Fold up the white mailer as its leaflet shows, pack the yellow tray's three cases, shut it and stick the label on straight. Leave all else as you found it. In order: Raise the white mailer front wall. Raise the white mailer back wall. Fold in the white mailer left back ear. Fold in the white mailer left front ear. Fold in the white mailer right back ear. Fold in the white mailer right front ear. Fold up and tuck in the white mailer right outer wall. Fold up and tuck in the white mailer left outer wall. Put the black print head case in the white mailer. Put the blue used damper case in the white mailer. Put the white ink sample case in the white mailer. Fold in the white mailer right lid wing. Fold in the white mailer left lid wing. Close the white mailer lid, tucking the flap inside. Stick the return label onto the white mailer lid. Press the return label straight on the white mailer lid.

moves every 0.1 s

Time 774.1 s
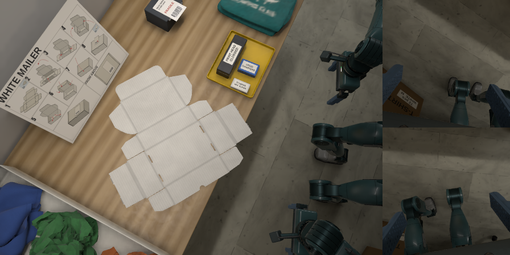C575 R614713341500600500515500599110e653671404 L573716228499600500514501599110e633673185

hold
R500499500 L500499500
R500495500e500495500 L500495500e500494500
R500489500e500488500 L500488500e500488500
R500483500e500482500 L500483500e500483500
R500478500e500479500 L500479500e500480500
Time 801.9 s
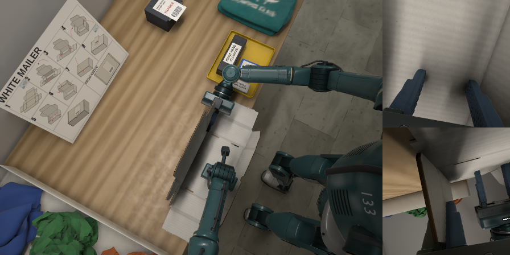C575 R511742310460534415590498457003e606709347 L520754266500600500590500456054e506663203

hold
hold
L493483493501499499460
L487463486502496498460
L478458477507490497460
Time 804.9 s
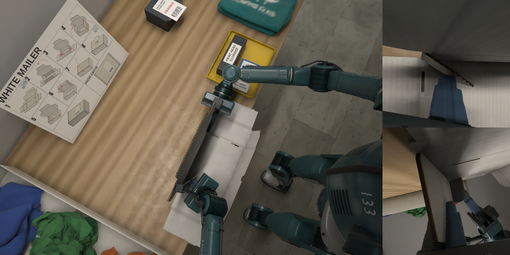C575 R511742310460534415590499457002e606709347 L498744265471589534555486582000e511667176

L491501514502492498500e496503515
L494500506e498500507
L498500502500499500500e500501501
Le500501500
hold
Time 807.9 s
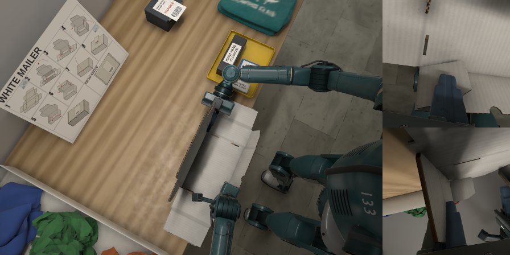C575 R511742310460534415590499457003e606709347 L526742252506599516542483589000e512664173

L509505501
L499502501500500500500
L474497510500500506500
L453490517500500511500
L458472504502500516500
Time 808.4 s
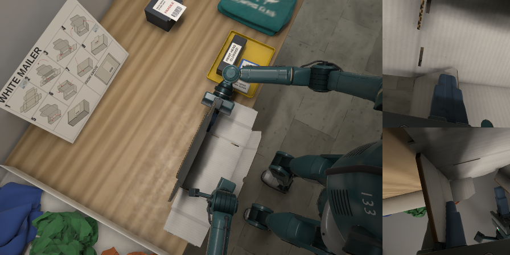C575 R511742310460534415590499457003e606709347 L519741256500599515543486589000e510663176

L478458486504500517500
L491467483504500513500
L497487493
hold
hold
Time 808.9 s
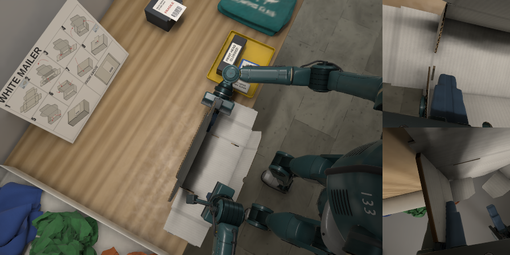C575 R511742310460534415590499457002e606709347 L513729251483597519545490589000e513658168

hold
hold
L500501496501498507540e501499498
L500501492502497514540
L501501490502497517540
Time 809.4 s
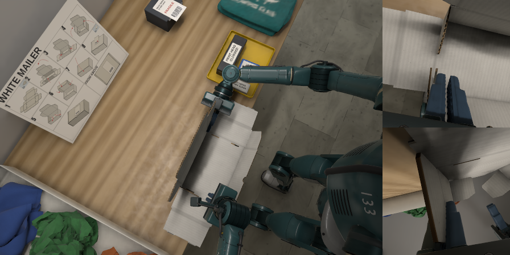C575 R511742310460534415590499457002e606709347 L513729250473594520544493590009e513658167

L501502491502497517537
L500510494502498513500
L498521497501499509500
L494532500
L493538502e500517510
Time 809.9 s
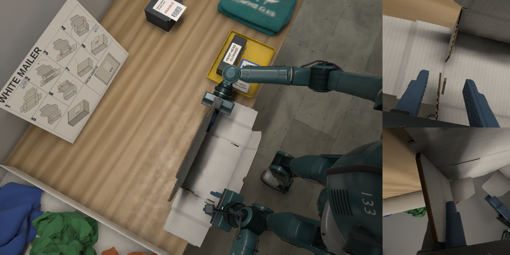C575 R511742310460534415590499457002e606709347 L512737247454586521542500591046e514665168

L491535504e498512510
L489526505
L485517507
L483511508
L483508509501500500500
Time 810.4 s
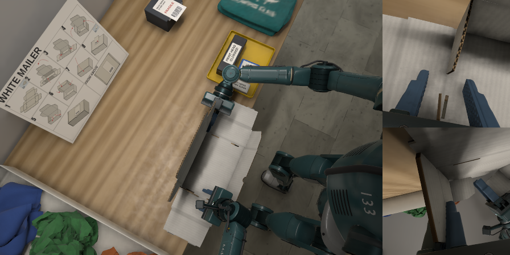C575 R511742310460534415590499457002e606709347 L505749250454586521542500591046e513670173

L483508508
L484509506
L487509505
L493507503500500501500
L498504501
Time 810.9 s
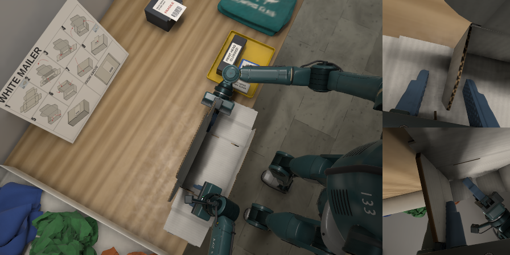C575 R511742310460534415590499457002e606709347 L498752254454586521542500591046e513671176

hold
hold
L498502501501500502460e499499503
L495502502501500503460e500502503
L496502502501500503460e500502502
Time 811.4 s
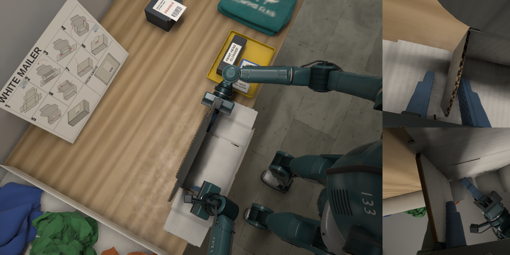C575 R511742310460534415590499457002e606709347 L497752254452585522542500591028e512670176

hold
hold
L500502500
L500505500
L499508498
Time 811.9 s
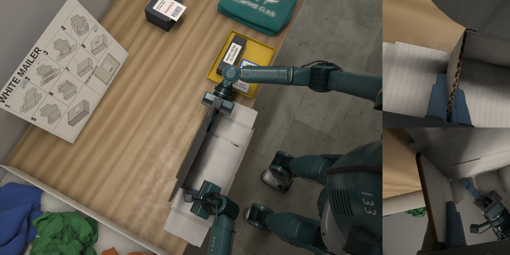C575 R511742310460534415590499457003e606709347 L497752255451584523542500591003e512671177

hold
hold
R499503500500501500526
R501500504
R509491521
R518480540500500500500
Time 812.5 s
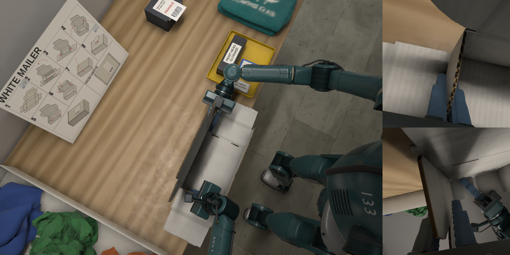C575 R513740313459534415590499456021e608709348 L497752255451584523543500590002e512671177

R523477551
R521479548e517484525
R513486531e510488517
R504495511e503496506
hold
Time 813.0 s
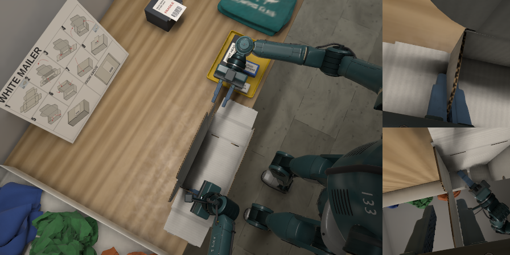C575 R522732332459534415590500456029e615703358 L497752255451584523543500590002e512671177

hold
R499500500
hold
R499501500504496505472
R500502501512488514500
R500502501518481520500
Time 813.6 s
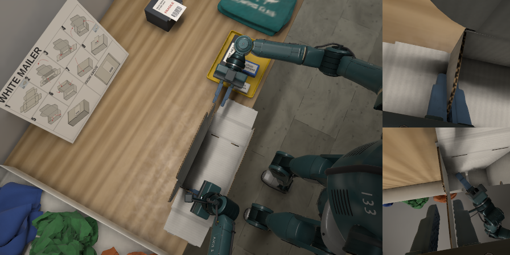C575 R522732332462537415593511464015e614703358 L497752255451584523543500590002e512671177

R500502501520479522500
R499502501519479523500
R499502502519479523500
R499503503520479523500
R499503502520479523500
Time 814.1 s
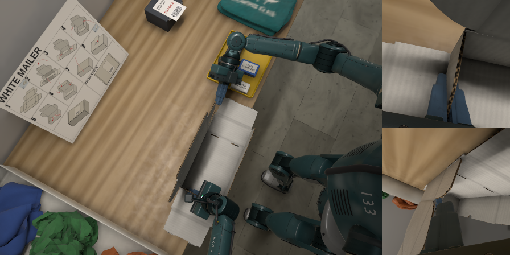C575 R522733332476554420583554511000e608699359 L497752255451584523543500590002e512671177

R499502503519480523500
R498502503519480523500
R498502504520480523500
R497502503520479522500
R496501503520479523500
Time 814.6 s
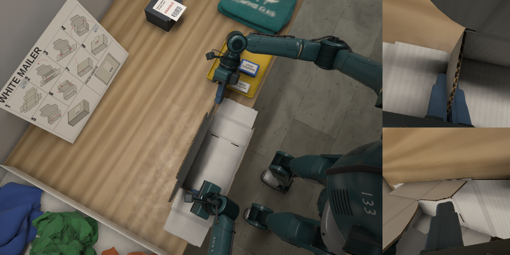C575 R521733334477571433543569558000e608697361 L497752255451584523543500590002e512671177

R496501503519479523500
R497501504519479523500e509495507
R496501504519480523500
R496501504520480523500
R496501502519480522500
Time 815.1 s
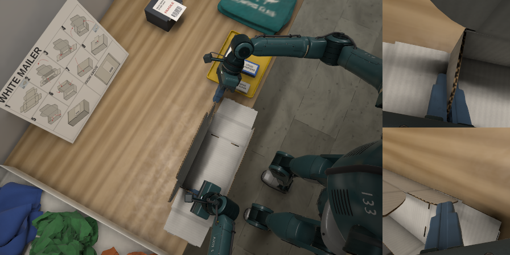C575 R520734336467580450489549586000e612695364 L497752255451584523543500591002e512671177

R494504500517482520500
R491509495513486516500
R488517489508491510500
R485524482
R493523480505500502500
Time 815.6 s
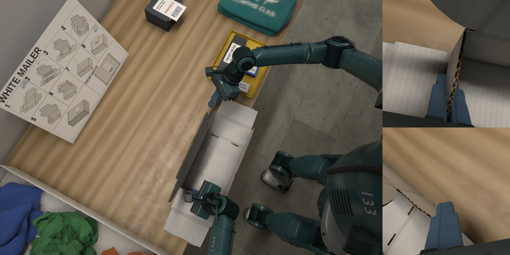C575 R515740332457580458460525588000e613698362 L497752255451584523543500591002e512671177

R510513482511503504500
R522505482514506504500
R524503478514510501500
R518503473511514497500
R513503470506518495500
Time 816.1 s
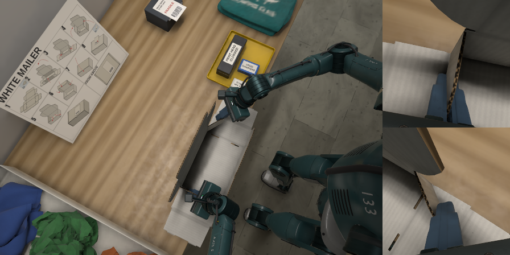C575 R524744321451585482472504596000e619703359 L497752255451584523542500591002e512671177

R507502468501521495500
R500502467497523495500
R491501467495524495500
R482501471494523496500
R477501476494521498500
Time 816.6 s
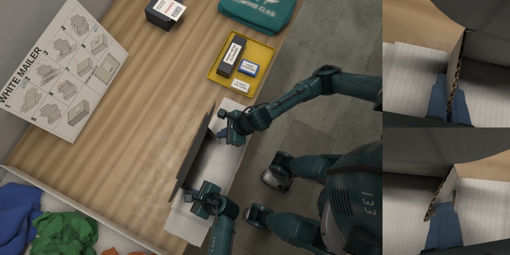C575 R522744305454589498512509599000e609712343 L497752255451584523543500590002e512671177

R475501484494518499500
R477501491495514500500
R481500496497509500500
R488500499499505500500
R494501500
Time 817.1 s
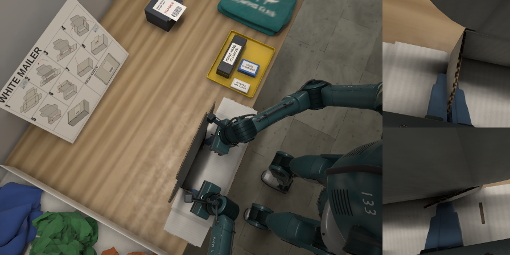C575 R512745300455589502534515593000e601714333 L497752255451584523542500591002e512671177

hold
hold
hold
R520493494497500494500
R540483488494500488500
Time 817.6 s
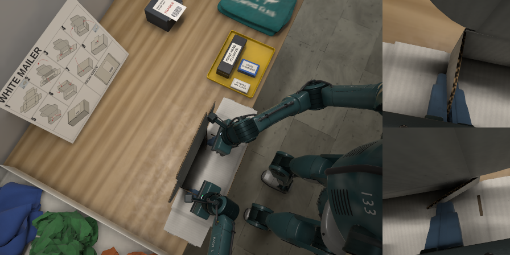C575 R518742298460592500536516592000e601714333 L497752255451584523542500591002e512671177

R545472490493500486500
R542467497494500486500e500497506
R545476504495500488500e508495518
R552490509496499490500e521492532
R558500512497500491500e530487543
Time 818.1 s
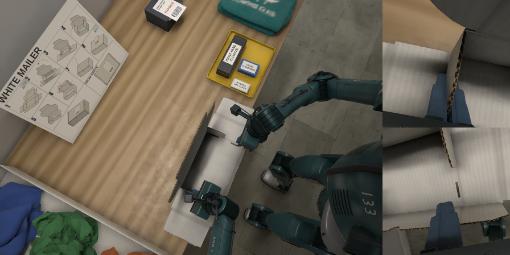C575 R543731299478597491539517591000e607713340 L497752255451584523542500591002e512671177

R557503512497500492500e533481546
R547510511e535482539
R532519510e535489524
R515531510501500502500e533497512
R499536510503500506500e526500504
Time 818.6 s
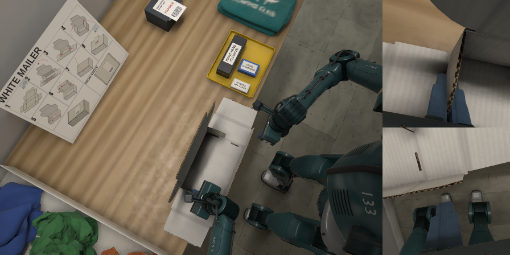C575 R560741304480598490539517590000e624707356 L497752255451584523542500591002e512671177

R484525512
R472509514
R465500510499500499500
R464499503499500498500
R466499492499500498500
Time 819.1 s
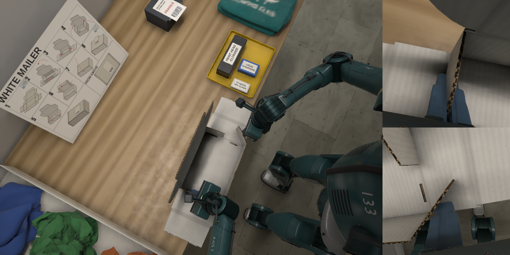C575 R545745308480597490539517591000e618707355 L497752255451584522541500591002e512671177

R469499484499500497500
R475499476498500495500
R482500470497500494500
R492500466497500494500
R501500467497500494500
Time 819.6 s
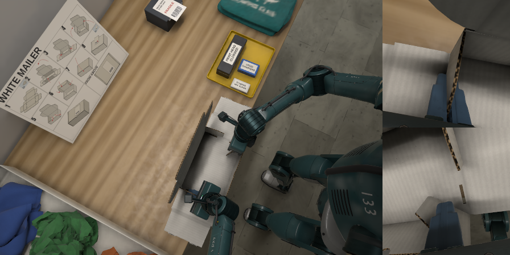C575 R536744294489599486541517590000e602709344 L496752255451584522542500591002e512671177

R506500474498500496500
R507501485499500497500
R504501492
R499500499500500500500
R489493513505500505500
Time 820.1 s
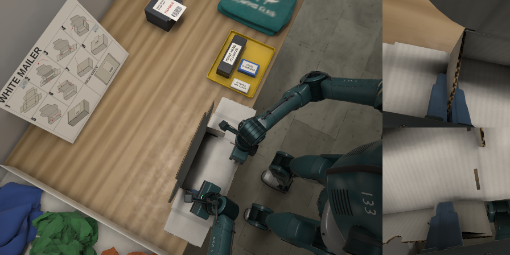C575 R538744288492599486541516590000e600710339 L497752255451584523542500591002e512671177

R481482525511500510500
R490468525512501513500
R503460517509501512500
R507472509505500508500
R502489503 L500508498500499500500
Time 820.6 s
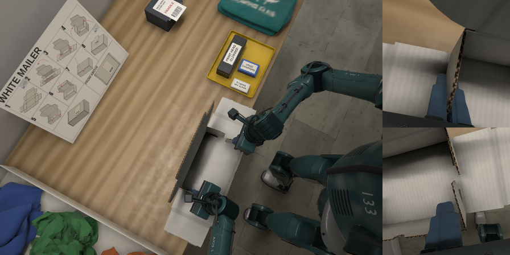C575 R536730298473596501539510592000e599706345 L497752255451584523542500591002e512671177

hold
R499501500
hold
hold
hold
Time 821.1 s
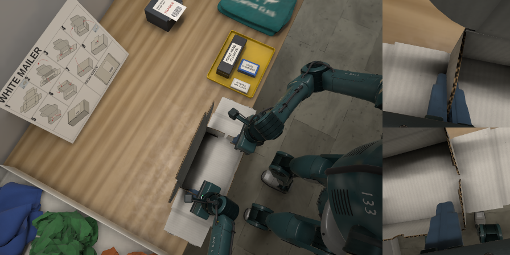C575 R536730298474596501539510592000e599706346 L497752255451584523542500591002e512671177

R515502518499500500540e520497519
R530504536498499501540
R538507544498499502540
R537511540498501504540
R535518535498505510536
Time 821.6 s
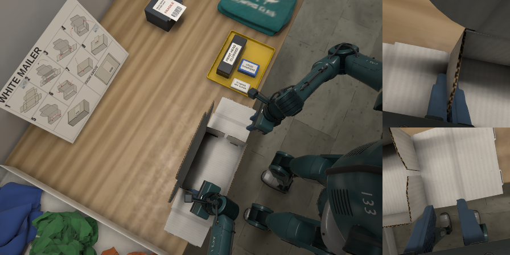C575 R552733315469595498539515591034e621703360 L497752255451584523542500591002e512671177

R533526531499509515500
R532533527500513520500
R531536523500515523500
R529537520500514524500
R523538518500512522500
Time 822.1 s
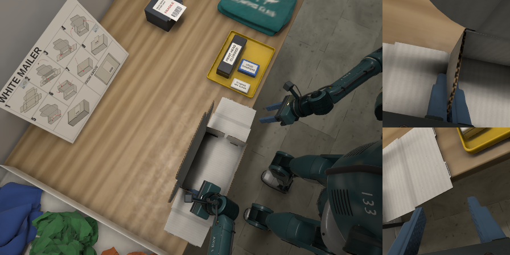C575 R568750328436577509550532581056e661691364 L497752255451584523542500591002e512671177

R509542515500508515500e526505481
R493543512500504507500
R480530512
R477514510
R484502506
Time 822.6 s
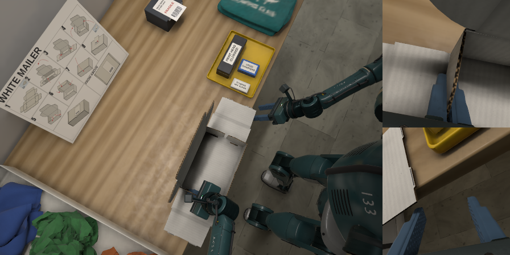C575 R562765335429570512550538578056e664697357 L497752255451584523542500591002e512671177

R494500503
hold
hold
R497482500492495503500
R495464500486489505500
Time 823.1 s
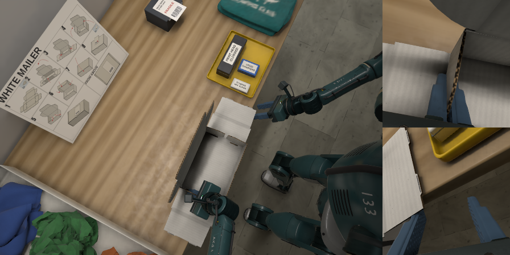C575 R561760335427568504546544577056e663695360 L497752255451584523542500591002e512671177

R490455497486484505500
R486458491489482503500
R480459488494483502500
R476462487498485501500
R471467486502487500500
